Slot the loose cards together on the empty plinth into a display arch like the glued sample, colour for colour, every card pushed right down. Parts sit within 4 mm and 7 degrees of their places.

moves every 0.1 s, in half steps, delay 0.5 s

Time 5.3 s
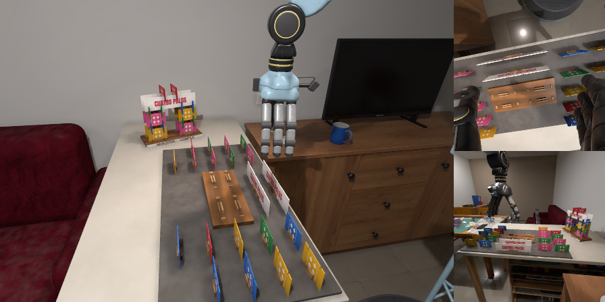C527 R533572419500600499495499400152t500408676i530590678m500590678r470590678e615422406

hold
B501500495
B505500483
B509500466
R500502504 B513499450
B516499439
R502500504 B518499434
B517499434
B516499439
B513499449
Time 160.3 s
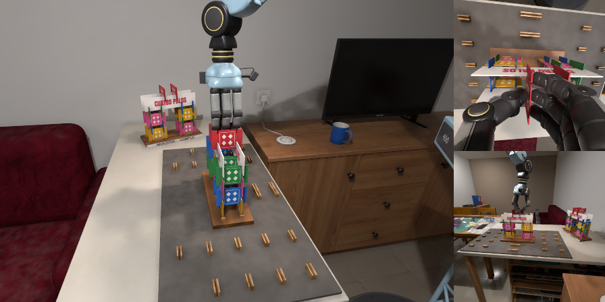C527 R498571432503599488519487403002t500486676i530512678m500511678r470511678e581432401

R500488500i500501500
R500462500e510488487
R508438498
R527426491
R552426480
R582434468
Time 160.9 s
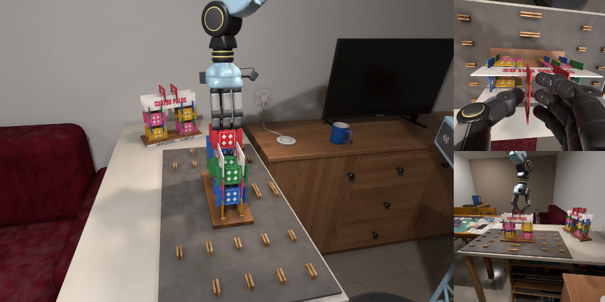C527 R498571432503599488519487403016t500479676i530518678m500518679r470518678e581432401

R601446461
R605458461499500497500
R591468466
R567478475
R544486482
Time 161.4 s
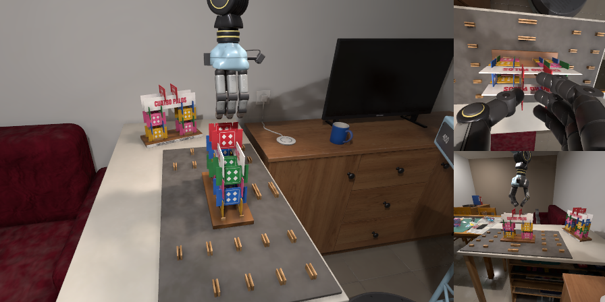C527 R505556429502599488519488403016t500479676i530519678m500518679r470518678e594421395

hold
R505500499
hold
hold
hold
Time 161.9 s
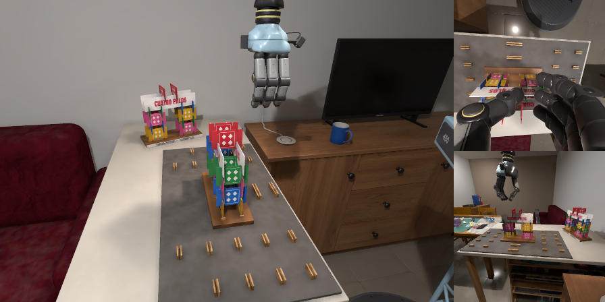C527 R526547422502599488519488403016t500479676i530519678m500518679r470518678e611412390

hold
hold
hold
hold
hold
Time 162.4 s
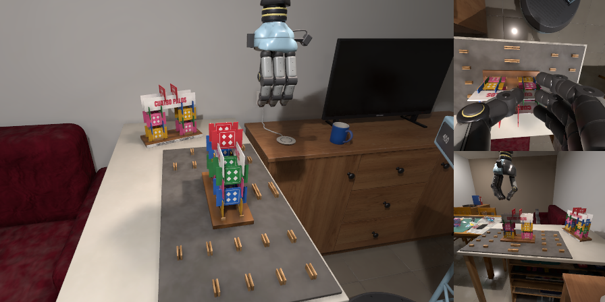C527 R529546421503599488519487403016t500479676i530519678m500518679r470518678e613411389

hold
hold
hold
hold
hold
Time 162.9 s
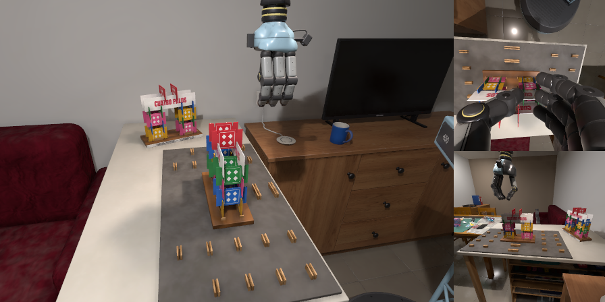C527 R529546421503599488519487403016t500479676i530519678m500518679r470518678e613411389

hold
hold
hold
hold
hold
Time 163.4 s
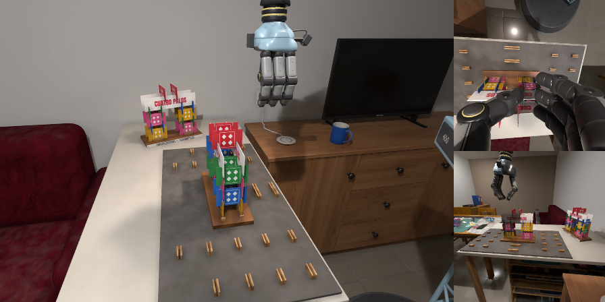C527 R529546421503599488519487403016t500479676i530519678m500518679r470518678e613411389

done
